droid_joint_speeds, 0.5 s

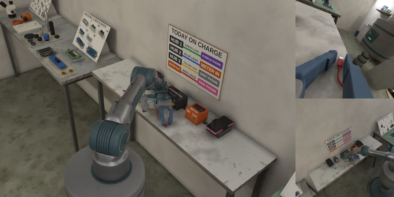R joints -49 80 54 -24 107 -27, 433 319 873, -24 -87 -43, -97 20 13, 23. Torso joints 255. Base. Camera -171 -862 2024, 31 74 -59, 92 -38 1

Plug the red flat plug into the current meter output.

[0.00, 0.01, 0.00, 0.00, -0.01, 0.00, 0.75, 0.000, 0.000, 0.000, 0.000]
